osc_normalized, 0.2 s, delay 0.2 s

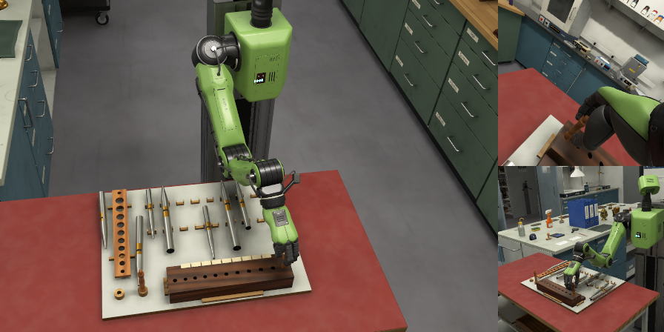R 697 -140 1018, 11 3 -99, 99 0 11, 26, tips 15 27 125, 23 68 125, 6 67 125, -10 40 66. Base. Camera 1490 -590 2167, -67 28 -68, 32 94 6

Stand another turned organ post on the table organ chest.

[0.000, -0.002, 0.115, 0.000, 0.000, 0.000, 0.47, 0.000, 0.000, 0.000, 0.000, 0.000, 0.000, 0.000, 0.000, 0.000, 0.000, 0.000, 0.000, 0.000, 0.000, 0.000]
